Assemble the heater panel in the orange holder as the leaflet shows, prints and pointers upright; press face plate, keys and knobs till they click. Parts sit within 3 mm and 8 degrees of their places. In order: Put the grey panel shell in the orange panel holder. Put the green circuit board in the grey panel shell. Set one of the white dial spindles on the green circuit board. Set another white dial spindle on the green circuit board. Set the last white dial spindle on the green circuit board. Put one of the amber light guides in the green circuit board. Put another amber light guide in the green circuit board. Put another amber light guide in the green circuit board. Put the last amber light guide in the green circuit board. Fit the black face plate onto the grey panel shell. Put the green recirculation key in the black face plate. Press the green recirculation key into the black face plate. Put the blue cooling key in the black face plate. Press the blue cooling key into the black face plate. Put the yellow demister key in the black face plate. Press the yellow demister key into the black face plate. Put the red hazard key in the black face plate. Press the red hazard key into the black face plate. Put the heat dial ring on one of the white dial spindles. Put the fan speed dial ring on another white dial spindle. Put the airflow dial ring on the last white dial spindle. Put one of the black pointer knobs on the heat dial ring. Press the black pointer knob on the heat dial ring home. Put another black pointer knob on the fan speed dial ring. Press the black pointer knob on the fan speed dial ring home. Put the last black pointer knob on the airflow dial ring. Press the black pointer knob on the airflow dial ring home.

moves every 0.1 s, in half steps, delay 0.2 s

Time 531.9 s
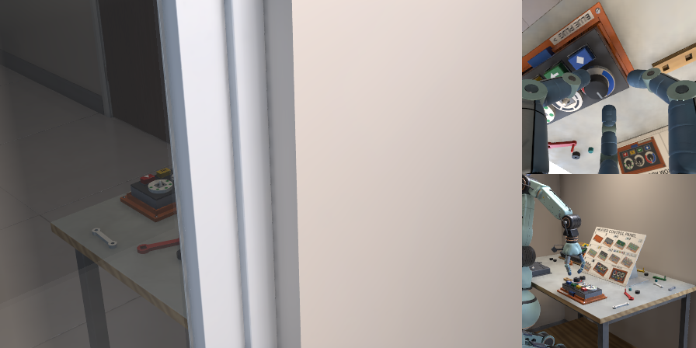C526 R465698705500600501595500468046t500469646i526516646m474515646e503592770

R627514476498492498500
R623520484498492496500
R606526492500494496500
R586528495500494498500
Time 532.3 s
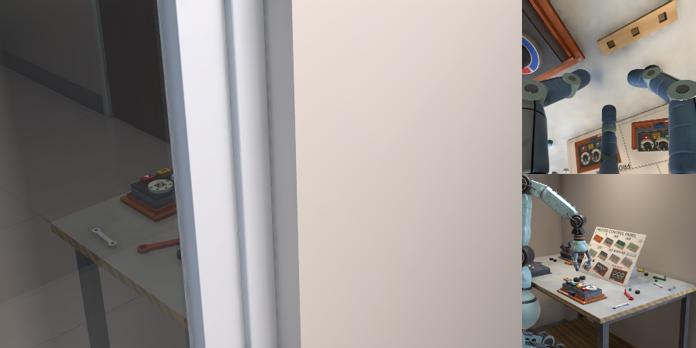C526 R492700700499600501596501473046t500469646i527515646m474515646e501591773

R556526498
R528522499
R512514500
hold
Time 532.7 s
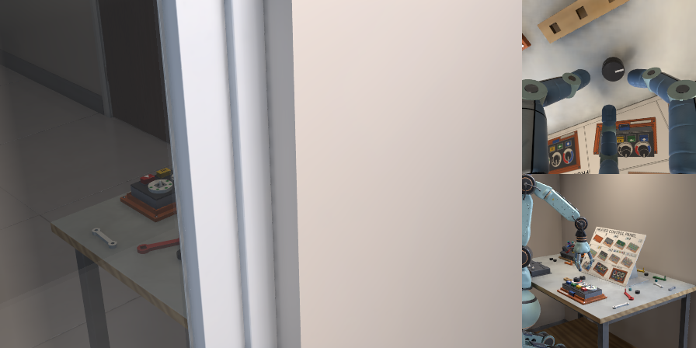C526 R508706700499600501597501476046t500469646i527515646m474515646e499591769

R500500500500498498500
hold
hold
R500514500
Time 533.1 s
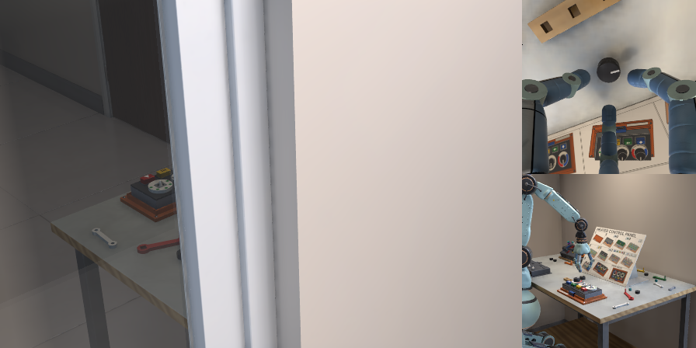C526 R509707700500600501597500477046t500469646i527515646m474515646e499591768

R500528500500498500500
R500542500500494500500
R500546500498494500500
R502538500
